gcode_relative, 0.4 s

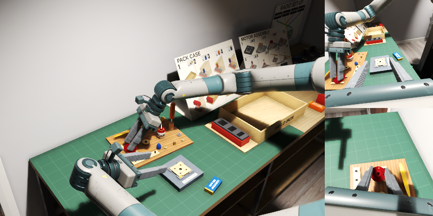R 768 -168 42, 43 34 -84, 61 -79 -1, 39. L 610 -10 137, -49 -79 -37, -85 53 0, 70. Base. Camera 392 681 835, 23 -80 -56, -95 -31 5

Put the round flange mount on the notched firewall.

T1 G91 G1 X0.1 Y-0.4 Z-0.9
